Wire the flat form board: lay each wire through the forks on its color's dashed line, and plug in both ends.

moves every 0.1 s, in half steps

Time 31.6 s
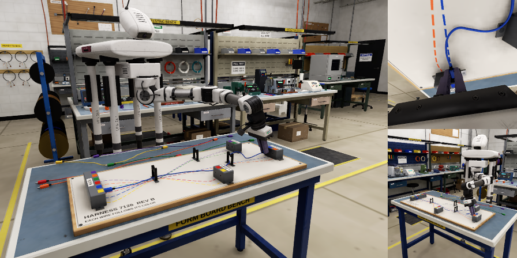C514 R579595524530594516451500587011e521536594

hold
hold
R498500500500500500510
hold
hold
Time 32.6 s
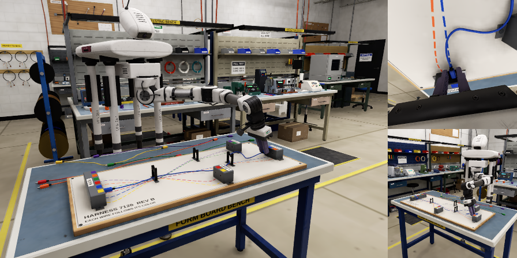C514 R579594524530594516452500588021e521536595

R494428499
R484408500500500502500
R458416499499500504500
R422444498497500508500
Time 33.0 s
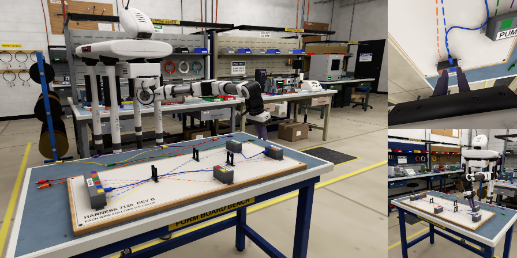C514 R575577523529594516452500588021e520527596

R396474496495498509500
R386492495494498511500
R384500493494500511500
R382504495494500511500e501490524
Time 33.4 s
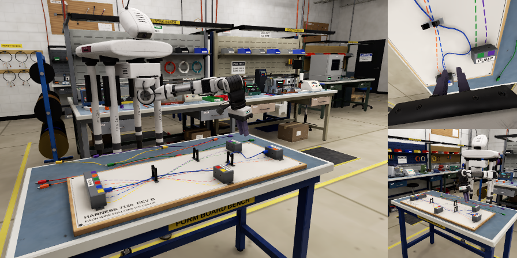C514 R555573522524596513451501587021e521526603

R382504495494500513500e500488518
R382504495494500513500
R380504492494500513500
R380506492494500511500
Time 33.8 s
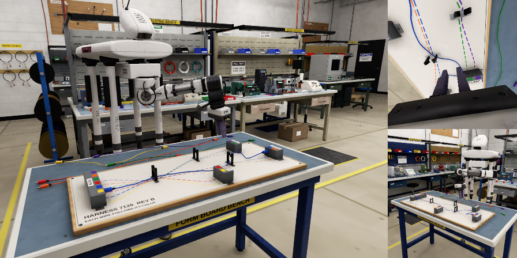C514 R531574521516598508452501587021e522524606

R382504493494500511500e496480497
R382502495494500513500e495476493
R382502495494500513500e496490485
R380504492494500513500
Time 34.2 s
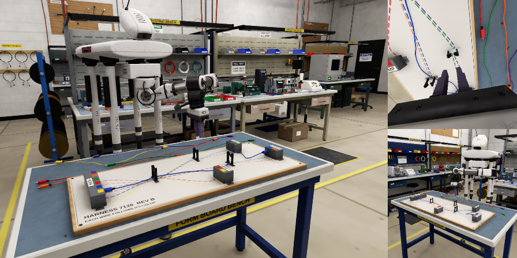C514 R503574519508600504452501587021e521521604

R382504493494500513500
R382502495494500511500
R382500495494500511500
R384500495494500511500
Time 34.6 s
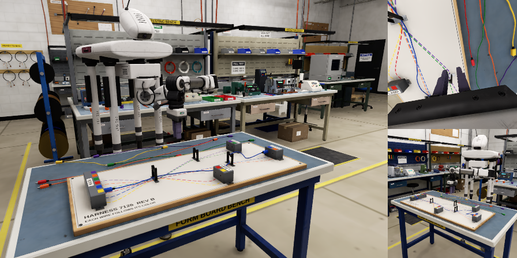C514 R479575518500600499451501587021e520522598

R384502495494500513500
R384502495494500511500
R384500495494500511500
R384500495494500511500
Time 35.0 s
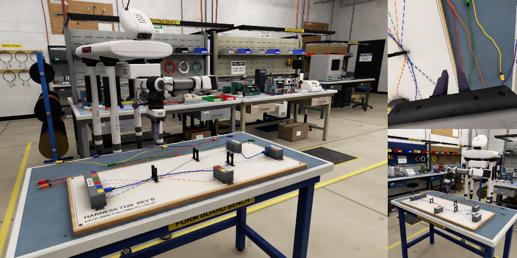C514 R454575516492600495451500587021e517523587

R384500495494500513500
R384500493494500513500
R384502493494500511500
R384504495494500511500
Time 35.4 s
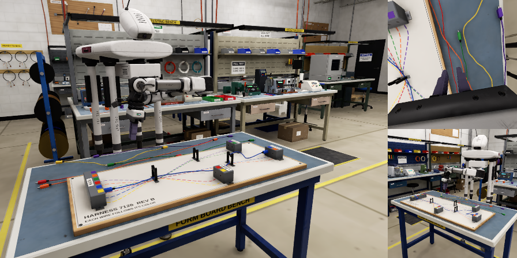C514 R430575515484598491451500587021e511523573

R390516496494500511500
R402540495495500509500
R428566497495500507500e468536449
R462586497e488548472
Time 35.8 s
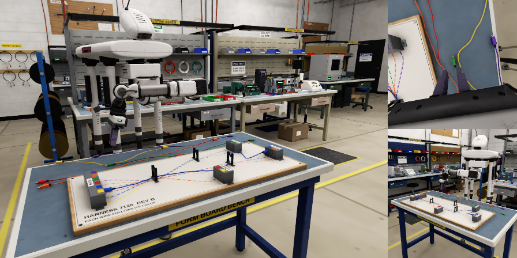C514 R409583514479597488451500587021e503526560

R488586498e496546487
R498570500e503538496
R500544500
R502518500
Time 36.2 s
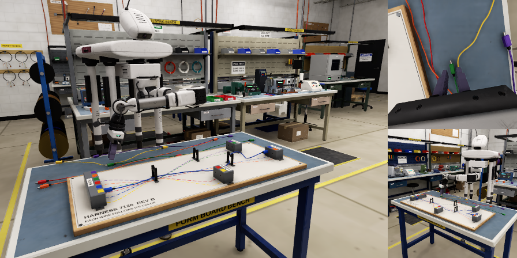C514 R408597513478597487451500587021e503534558

hold
hold
hold
hold
R500514500
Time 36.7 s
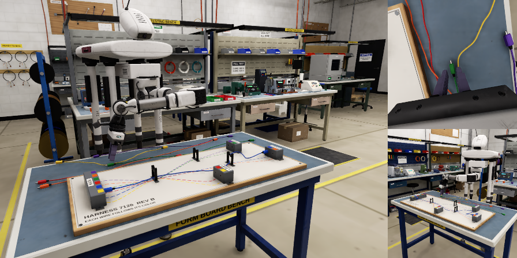C514 R408598513478597487451500587021e503534558

R500526500500502500500
R500530500
R500526500
hold
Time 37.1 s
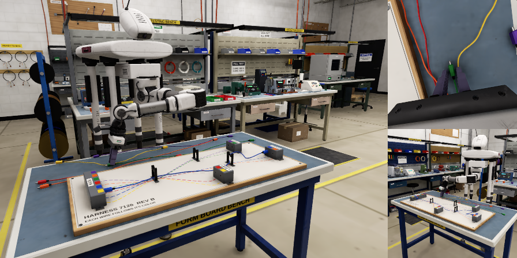C514 R408603514478597487452500588021e503537558

R500506500
R500502500
hold
R500502500500500500479
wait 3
